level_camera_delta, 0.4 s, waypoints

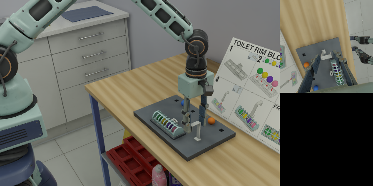R 143 598 822, 0 100 0, -85 0 -52, 52. Base. Camera 693, -3 50 87, 100 7 0

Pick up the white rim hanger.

R500500500500500500476
